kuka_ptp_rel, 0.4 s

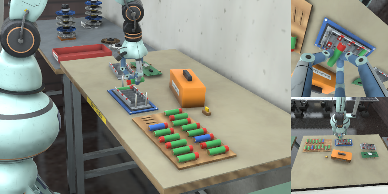R joints 9 11 131 14 28 -110, 355 -31 104, 7 8 -99, 0 100 8, 10, tips 0 -24 147, 6 5 146, -6 5 146. Torso joints 289. Base. Camera -205 -1324 629, 39 83 -39, 91 -42 2

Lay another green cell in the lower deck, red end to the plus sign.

PTP_REL {A1 -10.14, A2 1.13, A3 1.01, A4 5.79, A5 -4.16, A6 4.48}
GRIP(0.0)
